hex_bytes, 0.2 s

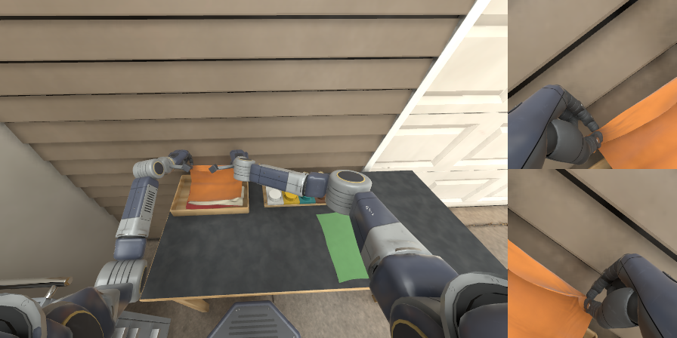R -90 555 556, -14 94 32, -14 -34 93, 0, tips 15 48 122, 15 61 125, 7 45 63, -10 43 56, -22 42 51. L -288 547 547, 11 94 33, -6 33 -94, 0, tips 16 -43 122, 16 -58 124, 7 -45 63, -10 -43 56, -22 -42 51. Base. Camera 671, 0 72 70, 100 0 0

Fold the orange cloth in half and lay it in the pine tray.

7E67C28D2800800800FFF8008008008008008008008008008008008008008008007EE83D8D5800800800FFF800800800800800800800800800800800800800800800800800800
